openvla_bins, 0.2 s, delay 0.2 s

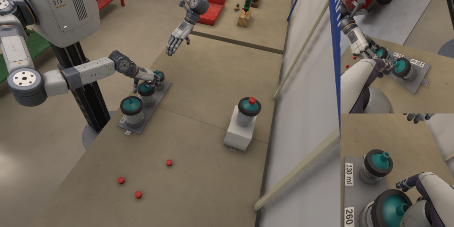R -118 -129 1021, 0 63 77, 86 -39 32, 96, tips 15 -11 123, 23 103 125, 6 105 125, -10 40 66, -21 39 59. L 41 -340 1089, 0 63 78, 80 -47 37, 96, tips 15 20 118, 21 -114 120, 4 -115 121, -12 -115 117, -28 -112 97. Base. Camera 1731, -1 -63 -78

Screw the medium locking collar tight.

128 128 128 129 89 79 255 128 128 128 128 128 128 128 128 128 128 128 128 128 128 128 128 128 128 128 128 128 254 128 128 128 128 128 128 128 128 128 128 128 128 128 128 128 128 128 128
